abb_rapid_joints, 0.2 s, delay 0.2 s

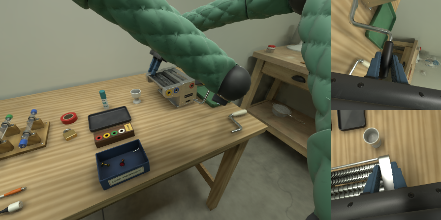R joints -54 146 43 84 -26 64 -83, 870 -193 129, -11 49 -86, 97 22 0, 24. L joints 129 -9 -110 113 -130 55 7, 566 -400 149, 68 -50 -54, 26 -53 81, 22. Torso joints 524. Camera 146 -32 437, 76 -24 -60, -31 -95 0
T_ROB_R: MoveAbsJ [-54.4,146.2,43.2,84.4,-25.6,63.6,-82.6], vmax, fine, tool0;
T_ROB_R: g_MoveTo 23.8;
T_ROB_L: MoveAbsJ [129.4,-9.1,-110.3,112.9,-129.8,55.3,7.4], vmax, fine, tool0;
T_ROB_L: g_MoveTo 21.8;
Set_torso [523.9];

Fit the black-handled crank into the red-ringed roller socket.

T_ROB_R: MoveAbsJ [-54.5,146.2,43.2,84.4,-25.6,63.6,-82.6], vmax, fine, tool0;
T_ROB_R: g_MoveTo 0.3;
T_ROB_L: MoveAbsJ [130.1,-7.7,-110.9,110.6,-132.3,49.3,0.7], vmax, fine, tool0;
T_ROB_L: g_MoveTo 0.4;
